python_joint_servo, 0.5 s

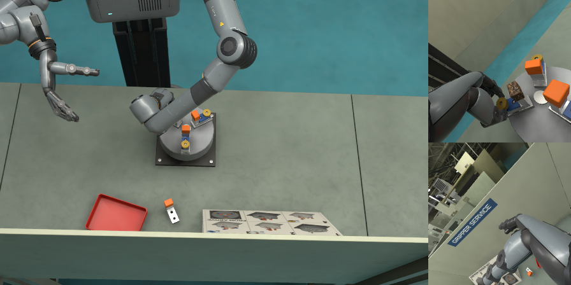R joints 30 65 11 127 -112 71 -62, 518 -137 627, 47 85 -22, 81 -52 -28, 96, tips 17 -13 122, 29 106 123, 6 107 125, -18 107 121. L joints 84 31 -111 90 -65 80 36, 340 58 146, 1 1 -100, 88 -48 0, 11, tips 16 -27 123, 25 -66 124, 6 -44 70, -13 -40 62. Torso joints 877. Camera 1108 42 1641, -38 10 -92, 15 99 5
right.servo_j([0.527, 1.127, 0.193, 2.220, -1.963, 1.236, -1.076])
right.gripper.move(0.096)
right.move_thumb(0.017, -0.013, 0.122)
right.move_index(0.029, 0.106, 0.123)
right.move_middle(0.006, 0.107, 0.125)
right.move_ring(-0.018, 0.107, 0.121)
left.servo_j([1.474, 0.548, -1.934, 1.569, -1.136, 1.394, 0.624])
left.gripper.move(0.011)
left.move_thumb(0.016, -0.027, 0.123)
left.move_index(0.025, -0.066, 0.124)
left.move_middle(0.006, -0.044, 0.070)
left.move_ring(-0.013, -0.040, 0.062)
torso.move(0.877)

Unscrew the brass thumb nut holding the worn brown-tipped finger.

right.servo_j([0.522, 1.127, 0.200, 2.218, -1.959, 1.236, -1.081])
left.servo_j([1.368, 0.743, -1.886, 1.620, -0.976, 1.174, 0.991])
left.gripper.move(0.000)
left.move_thumb(0.019, -0.042, 0.119)
left.move_index(0.024, -0.053, 0.120)
left.move_middle(0.006, -0.044, 0.065)
left.move_ring(-0.013, -0.041, 0.058)
